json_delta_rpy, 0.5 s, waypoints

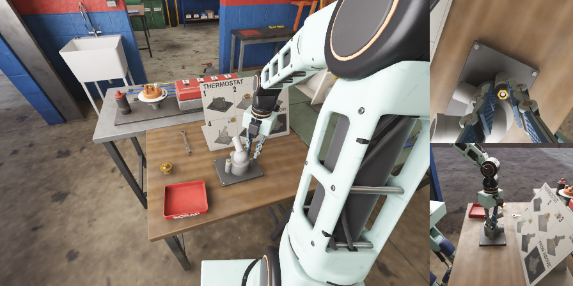R 454 -22 958, 0 -1 -100, -56 -83 1, 21. Base. Camera 1 134 1459, 71 -1 -71, -2 -100 0

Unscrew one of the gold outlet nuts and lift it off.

{"arm": {"position": {"x": -8.1, "y": -3.9, "z": 2.0}, "rotation": {"roll": 0.4, "pitch": -0.3, "yaw": -68.0}}, "base": {"forward": -0.1, "left": -0.4, "turn_left": 0.0}}
